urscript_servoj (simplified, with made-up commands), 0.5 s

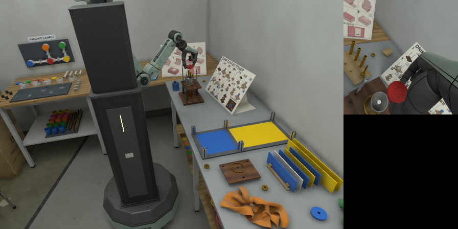R joints 68 15 119 3 -97 -3, 305 -491 279, 0 -1 -100, 44 -90 1, 32, tips 19 21 148, 19 91 150, 8 54 76, -13 51 67. Torso joints 726. Base. Camera -1233 -145 885, 83 -10 -54, -17 -98 -7
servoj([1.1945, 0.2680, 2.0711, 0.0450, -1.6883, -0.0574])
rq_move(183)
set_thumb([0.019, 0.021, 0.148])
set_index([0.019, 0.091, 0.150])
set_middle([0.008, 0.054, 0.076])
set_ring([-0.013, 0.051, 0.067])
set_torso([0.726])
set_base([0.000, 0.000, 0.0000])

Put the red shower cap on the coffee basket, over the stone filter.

servoj([1.1842, 0.1846, 1.9935, 0.0662, -1.5305, -0.0799])
rq_move(217)
set_thumb([0.020, 0.033, 0.146])
set_index([0.021, 0.078, 0.148])
set_ring([-0.013, 0.051, 0.068])
set_base([0.000, 0.000, -0.0002])
